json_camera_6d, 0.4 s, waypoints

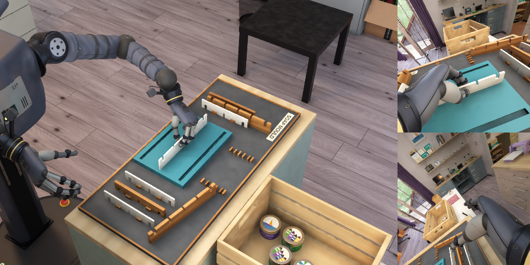R -319 96 1258, 89 12 44, 23 72 -66, 96, tips 15 -12 123, 21 106 124, 4 106 125, -13 107 122, -28 104 102. L -62 33 1686, -15 92 36, -82 -32 47, 0, tips 15 -37 124, 23 -53 125, 6 -52 125, -11 -43 56, -22 -42 51. Camera 1273, -1 -71 -70
{"right": {"position": [-0.319, 0.096, 1.258], "rotation": [0.397, -0.682, -0.614, 0.226, 0.721, -0.655], "gripper": 0.096, "thumb": [0.015, -0.012, 0.123], "index": [0.021, 0.106, 0.124], "middle": [0.004, 0.106, 0.125], "ring": [-0.013, 0.107, 0.122], "little": [-0.028, 0.104, 0.102]}, "left": {"position": [-0.062, 0.033, 1.686], "rotation": [-0.548, 0.224, -0.806, -0.823, -0.317, 0.471], "gripper": 0.000, "thumb": [0.015, -0.037, 0.124], "index": [0.023, -0.053, 0.125], "middle": [0.006, -0.052, 0.125], "ring": [-0.011, -0.043, 0.056], "little": [-0.022, -0.042, 0.051]}}

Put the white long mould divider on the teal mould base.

{"right": {"position": [-0.319, 0.096, 1.258], "rotation": [0.398, -0.682, -0.613, 0.226, 0.721, -0.655], "gripper": 0.096, "thumb": [0.015, -0.012, 0.123], "index": [0.021, 0.106, 0.124], "middle": [0.004, 0.106, 0.125], "ring": [-0.013, 0.107, 0.122], "little": [-0.028, 0.104, 0.102]}, "left": {"position": [-0.061, 0.036, 1.686], "rotation": [-0.547, 0.226, -0.806, -0.824, -0.317, 0.470], "gripper": 0.000, "thumb": [0.015, -0.051, 0.119], "index": [0.022, -0.048, 0.123], "middle": [0.005, -0.043, 0.120], "ring": [-0.011, -0.043, 0.055], "little": [-0.022, -0.042, 0.051]}}
